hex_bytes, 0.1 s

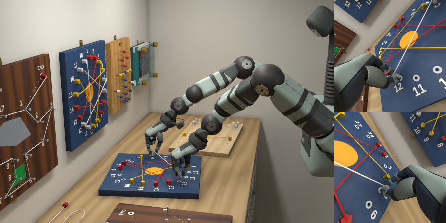R -59 610 1600, -4 100 -4, -100 -4 -7, 2, tips 12 29 105, 13 49 106, 6 37 53, -8 36 47. L 39 609 1390, -2 100 3, 100 2 6, 1, tips 12 -30 105, 13 -50 106, 6 -38 52, -8 -35 47. Base. Camera 1482, 0 27 96, 100 1 0

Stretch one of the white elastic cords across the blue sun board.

7F880580C800800800FF080580E7FB8008008008008008008008008007F57FD80B800800800FFF8077F47F480580D7F98008008007F37F4801800800800
